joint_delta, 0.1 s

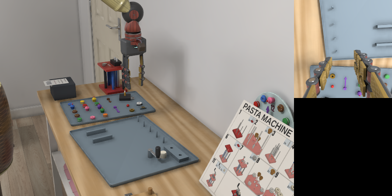R joints 25 28 27 73 1 51 -107, 637 -277 201, 1 2 -100, -99 15 0, 46. Torso joints 311. Base. Camera -209 -1566 745, 54 76 -37, 81 -58 -1

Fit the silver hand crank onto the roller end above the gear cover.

R547513499490501499453500 B500500500
